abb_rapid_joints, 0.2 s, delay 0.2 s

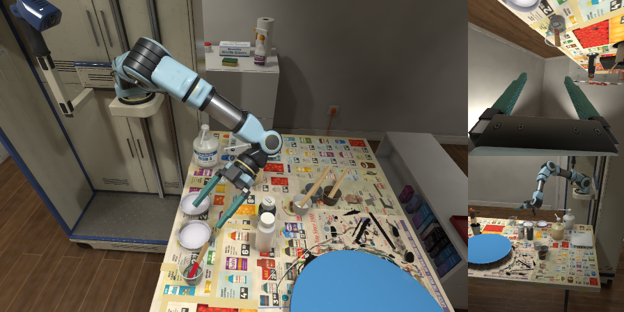R joints 62 62 44 82 87 -99 -43, 521 -658 201, -59 -65 -48, 75 -66 -2, 80. Torso joints 667. Camera 607 -1076 764, -4 75 -66, 100 6 1
MoveAbsJ [61.6,62.0,43.7,82.2,86.7,-99.2,-43.0], vmax, fine, tool0;
g_MoveTo 80.0;
Set_torso [666.5];

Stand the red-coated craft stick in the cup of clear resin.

MoveAbsJ [61.5,61.7,43.5,82.2,87.2,-99.2,-43.1], vmax, fine, tool0;
Set_torso [665.2];
